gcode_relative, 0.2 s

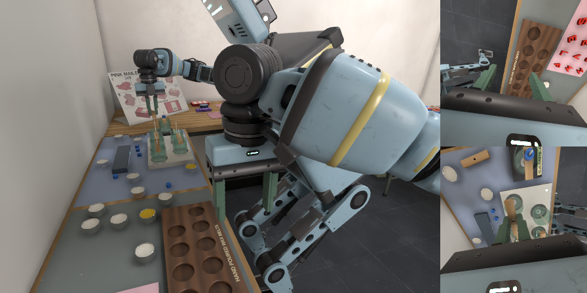R 464 -336 145, 0 0 -100, -100 -6 0, 15. L 344 390 163, 0 0 -100, 100 -1 0, 70. Base. Camera 467 688 408, -25 -88 -40, -96 28 -2

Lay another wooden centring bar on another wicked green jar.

T1 G91 G1 X-0.9 Y1.4 Z-5.5 A0.2 B0.0 C-2.3 S7.3
